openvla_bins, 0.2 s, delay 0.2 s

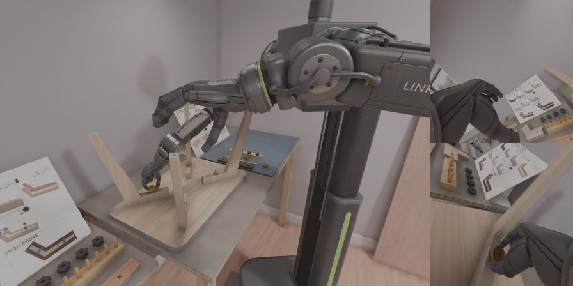R -256 181 934, 1 92 39, -97 10 -20, 14, tips 12 21 104, 13 56 105, 6 38 53, -9 35 47, -18 35 42. L -46 -17 364, -50 74 45, 83 55 1, 67, tips 12 1 105, 17 -79 106, 3 -79 105, -11 -79 102, -23 -80 90. Base. Camera 605, -1 -92 -39

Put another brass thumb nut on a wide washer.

128 129 128 128 128 128 48 128 124 129 128 132 129 128 128 128 128 127 128 128 128 128 128 128 128 128 128 128 211 128 128 128 128 128 128 128 128 128 128 128 128 128 128 128 128 128 128
